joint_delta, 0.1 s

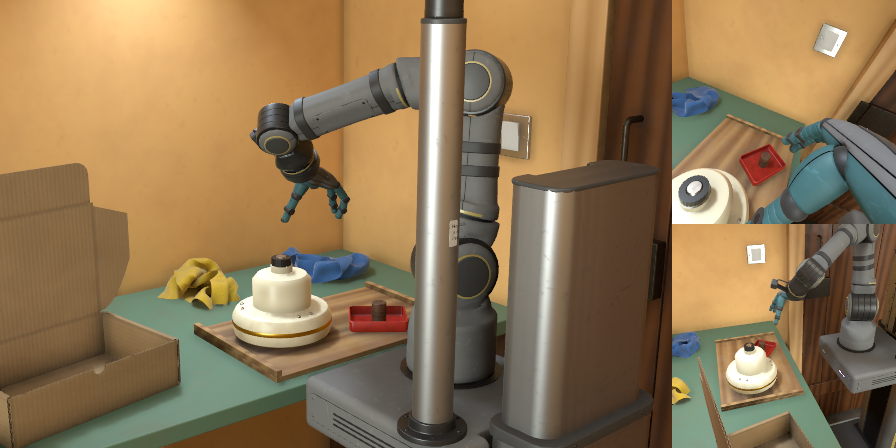R joints -68 -14 -38 122 -51 85 152, 390 6 257, 42 -7 -91, -17 -99 0, 81, tips 12 -11 103, 20 89 104, 5 89 105. Torso joints 559. Base. Camera -790 904 617, 75 -61 -25, -63 -78 0

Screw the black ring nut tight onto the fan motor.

done
